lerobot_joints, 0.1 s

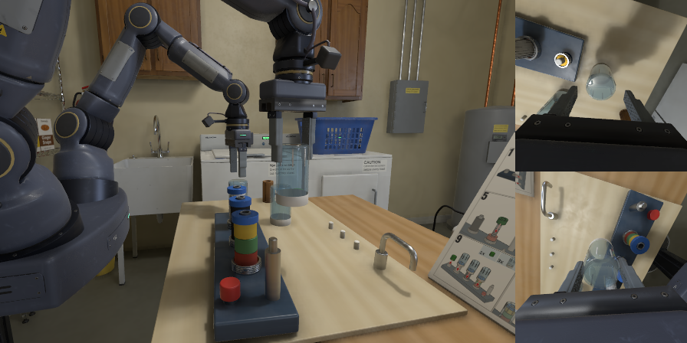R joints -19 28 -16 85 -14 70 -96, 503 -207 229, 0 0 -100, -96 -27 -1, 57. L joints -25 35 -15 97 -13 54 26, 473 128 145, 0 -1 -100, -9 100 -1, 78. Torso joints 572. Base. Camera 315 -646 280, 27 95 -17, 96 -27 0
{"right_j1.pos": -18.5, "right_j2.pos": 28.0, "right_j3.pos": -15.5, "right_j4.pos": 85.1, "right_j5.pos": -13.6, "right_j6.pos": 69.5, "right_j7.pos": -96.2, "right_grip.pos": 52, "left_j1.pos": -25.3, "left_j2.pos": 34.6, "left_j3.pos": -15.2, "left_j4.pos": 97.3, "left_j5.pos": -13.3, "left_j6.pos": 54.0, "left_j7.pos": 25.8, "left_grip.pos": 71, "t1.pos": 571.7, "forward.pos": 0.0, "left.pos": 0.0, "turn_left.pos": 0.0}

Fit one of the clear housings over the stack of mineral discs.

{"right_j1.pos": -15.4, "right_j2.pos": 22.9, "right_j3.pos": -10.2, "right_j4.pos": 89.7, "right_j5.pos": -17.1, "right_j6.pos": 70.3, "right_j7.pos": -119.1, "right_grip.pos": 47, "left_j1.pos": -25.3, "left_j2.pos": 34.6, "left_j3.pos": -15.2, "left_j4.pos": 97.3, "left_j5.pos": -13.3, "left_j6.pos": 54.0, "left_j7.pos": 25.8, "left_grip.pos": 71, "t1.pos": 571.7, "forward.pos": 0.0, "left.pos": 0.0, "turn_left.pos": 0.0}
